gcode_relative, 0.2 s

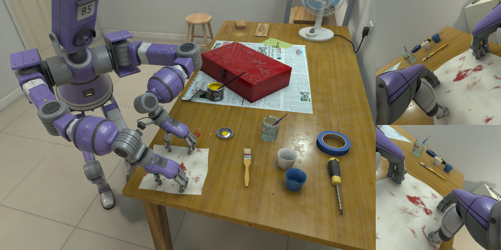R 696 125 15, -2 4 -100, 60 80 2, 62, tips 14 9 124, 21 85 126, 4 86 125, -12 86 122. L 569 219 15, 5 -1 -100, -59 -80 -2, 62, tips 15 -9 124, 21 -85 126, 4 -86 125, -12 -87 122. Camera 1293 -64 767, -71 32 -63, 45 89 -6

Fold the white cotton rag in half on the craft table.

T1 G91 G1 X0.0 Y0.0 Z0.0 A0.0 B0.0 C0.0 S62.7
T2 G91 G1 X0.0 Y0.0 Z0.0 A0.0 B0.0 C0.0 S62.1
